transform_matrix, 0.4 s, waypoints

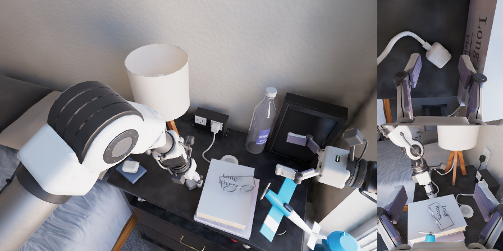R 635 -140 290, 9 98 -15, 100 -10 -2, 96. L 603 93 43, 20 -12 -97, 6 -99 14, 57. Camera 253 -79 734, 62 30 -73, 41 -91 -3
right matrix: 0.030 0.995 0.095 0.635 0.146 -0.098 0.984 -0.140 0.989 -0.016 -0.148 0.290; gripper: 0.096
left matrix: 0.978 0.060 0.200 0.603 0.086 -0.988 -0.125 0.093 0.190 0.139 -0.972 0.043; gripper: 0.057

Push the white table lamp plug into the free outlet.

right matrix: 0.029 0.995 0.095 0.636 0.147 -0.098 0.984 -0.140 0.989 -0.015 -0.149 0.290
left matrix: 0.979 0.044 0.197 0.605 0.064 -0.993 -0.097 0.090 0.191 0.108 -0.976 0.023
